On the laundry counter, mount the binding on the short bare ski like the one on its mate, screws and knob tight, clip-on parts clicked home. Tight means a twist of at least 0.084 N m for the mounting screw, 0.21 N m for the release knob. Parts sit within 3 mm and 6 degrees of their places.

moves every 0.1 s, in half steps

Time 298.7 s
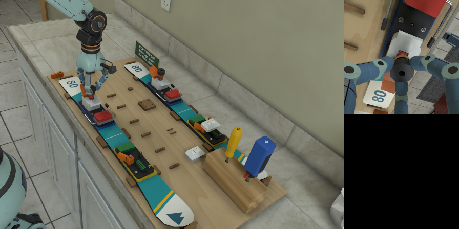C538 R450658475499600502408500460024t500481646i518510646m481510646e406544421

R500500500499616501500
R500502500500616500500i481491490m521488488
R500500500500616500500
R500500500499616501500
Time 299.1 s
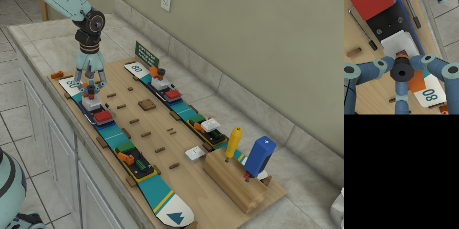C538 R450658475501600502411499545024t500481646i518510646m482511646e405544420

R500502500499616501500
R499502501500616500500
R499500501500616500500
R501500501499616501500
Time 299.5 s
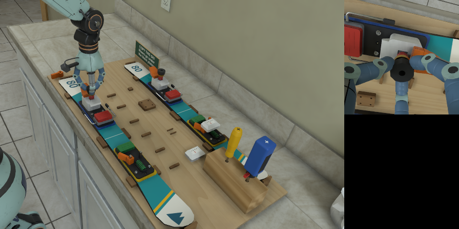C538 R449658475502600501477499597024t500481646i518510646m482511646e405544420

R501502501499618501500
R501502501500616500500
R501500501500616500500
R501500501500616500500
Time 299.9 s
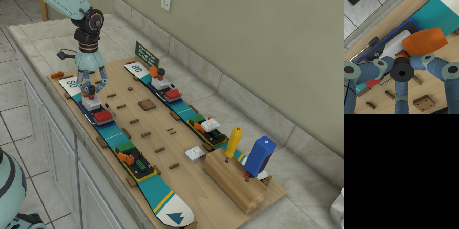C538 R449658475502600499561500580024t500481646i518510646m482511646e405544421

R501502501499618501500
R501502501499618501500
R503500500500618500500i480492490m519487488
R503502500500618500500
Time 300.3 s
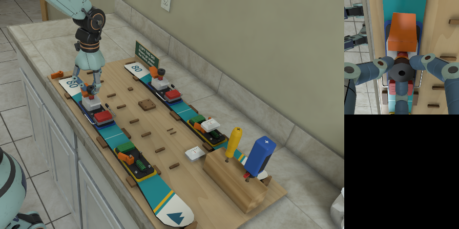C538 R449658475500600498600500504024t500481646i518510646m482510646e406544422

R503502500500618500500
R503500500499616501500
R503502500499616501500
R501502499499618499500
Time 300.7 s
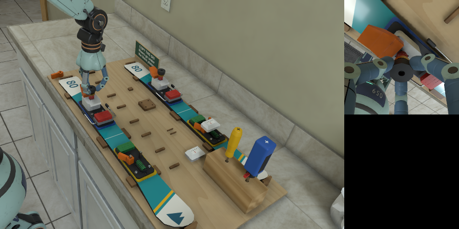C538 R450658476498600498567500426024t500481646i517510646m481510646e407545423

R501500499499618499500
R501502499500616500500t500511495i486494493m516491492
R501502499500618500500t500504499i495498498m506497498
R501500499499610501500t500499500i501500500m499500500
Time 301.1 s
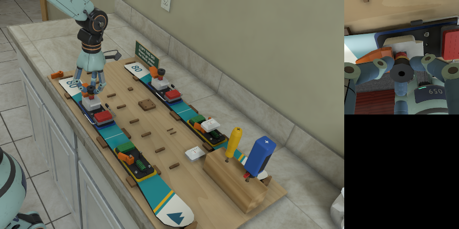C538 R450658475498600500485500401025t500481646i517511646m481510646e407544422

R501502499499568501500t500497500i503501500m497501500
R500502500500524500500t500496500i503502500m497501500
hold
Rt500498500
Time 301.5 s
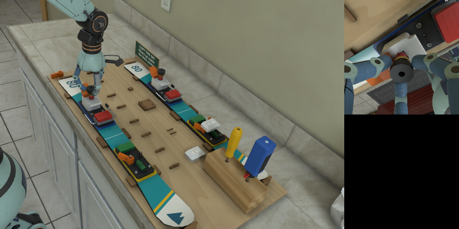C538 R450658475498600501456500410032t500477646i521512646m478512646e407544422

R500500500500492500500t500498500i501501500
R500500500501450499500t500498500i501501500m500501500
R500498500501406499500t500498500i502501500
R500498500501388499500
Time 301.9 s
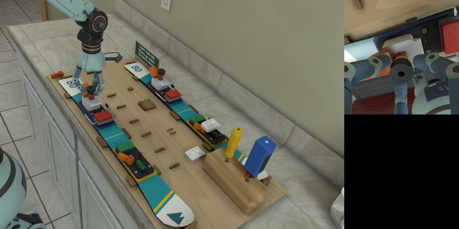C538 R450658475498600500491500400035t500474646i522513646m477512646e407544422

R500500500501384499500
R499500499501382499500
R499498499503384500500
R500498500503382500500
